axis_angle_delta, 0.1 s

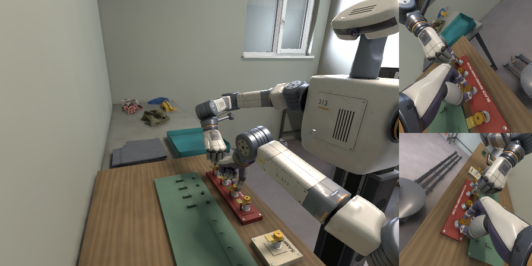R 429 -203 60, 0 -1 -100, 5 100 -1, 5, tips 14 32 124, 16 62 126, 6 44 70, -10 40 61, -21 40 55. L 430 -61 62, 0 1 -100, 4 100 1, 5, tips 17 -33 124, 15 -62 126, 7 -44 69, -10 -41 61, -21 -40 55. Base. Camera 740 439 457, -32 -88 -35, -94 34 0

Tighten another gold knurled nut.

right position: 0.0 0.0 0.0; rotation: 0.02 -0.01 -1.00 23.0; gripper: 0.0; thumb: 0.2 0.7 -0.2; index: 0.1 -0.9 -0.2; middle: 0.0 0.0 -0.2; ring: 0.0 0.0 -0.2; little: 0.0 0.0 -0.1
left position: 0.0 -0.1 0.0; rotation: 0.00 0.00 -1.00 23.2; gripper: 0.0; thumb: -0.3 -0.3 -0.1; index: 0.1 0.6 -0.1; middle: 0.0 0.0 -0.2; ring: 0.0 -0.1 -0.2; little: 0.0 0.0 -0.1
base: 0.0 0.0 0.0
